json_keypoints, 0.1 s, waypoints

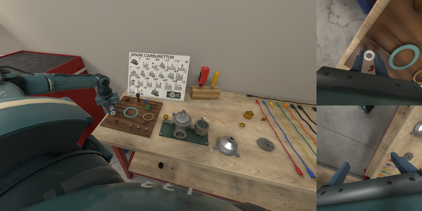R 362 -318 1101, -1 0 -100, 50 87 0, 110. L 323 574 839, 1 0 -100, 73 -68 0, 28. Base. Head 38 42. Camera 96 52 1332, 59 46 -66, 61 -79 0
{"right": {"points": [362.7, -317.9, 1220.6, 329.6, -374.5, 1100.9, 394.2, -261.7, 1100.3]}, "left": {"points": [322.4, 573.5, 958.8, 341.0, 557.5, 838.9, 305.9, 590.0, 838.7]}, "base": [0.0, 0.0, 0.000], "head": [0.661, 0.725]}

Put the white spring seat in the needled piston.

{"right": {"points": [362.8, -318.1, 1220.7, 329.7, -374.7, 1100.9, 394.3, -261.9, 1100.4]}, "left": {"points": [336.0, 541.9, 980.7, 354.0, 526.0, 860.9, 320.4, 557.3, 860.5]}, "base": [-0.1, -0.2, 0.000]}
